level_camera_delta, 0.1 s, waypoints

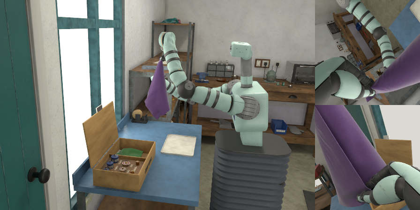R 34 427 1659, 57 41 -72, -78 0 -62, 0, tips 13 34 106, 16 43 106, 5 40 106. L 30 198 1611, -58 52 63, -80 -21 -56, 0, tips 10 -38 104, 19 -39 105, 1 -41 107. Base. Camera 758, 1 28 96, 100 -3 0

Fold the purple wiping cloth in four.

R500500500500500501500t503525489i501485493m499490494 L499500501500500500500t506479491i496515493m503510494 B500499500
